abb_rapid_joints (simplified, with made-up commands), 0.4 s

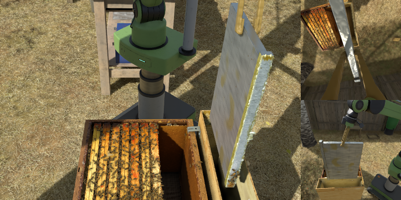R joints -62 24 77 -6 73 18, 456 717 1331, 21 20 -96, -70 71 0, 24. Torso joints 189. Camera 1196 1056 1733, -57 -51 -64, -68 73 2
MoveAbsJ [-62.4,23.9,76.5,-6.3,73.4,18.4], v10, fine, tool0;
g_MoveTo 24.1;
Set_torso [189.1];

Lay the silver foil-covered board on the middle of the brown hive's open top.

MoveAbsJ [-60.5,22.9,76.8,-5.8,73.2,16.5], v80, fine, tool0;
g_MoveTo 21.8;
